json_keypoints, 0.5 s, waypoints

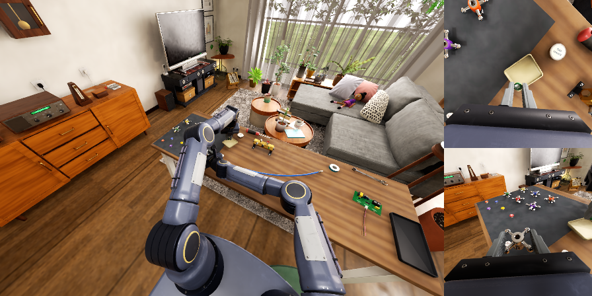R 501 438 78, 45 79 -41, 87 -49 0, 52. L 700 387 72, 14 10 -99, 56 -83 0, 16. Camera 45 73 736, 60 33 -72, 50 -87 2
{"right": {"points": [447.3, 343.0, 127.2, 469.7, 455.9, 77.8, 532.1, 420.8, 77.8]}, "left": {"points": [682.7, 375.9, 190.4, 710.0, 372.3, 72.2, 689.6, 402.4, 72.2]}}

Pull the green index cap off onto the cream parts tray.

{"right": {"points": [447.7, 343.0, 127.0, 474.3, 453.6, 77.7, 528.2, 423.3, 77.7]}, "left": {"points": [692.2, 372.0, 155.6, 720.8, 371.3, 37.9, 704.4, 398.3, 38.1]}}
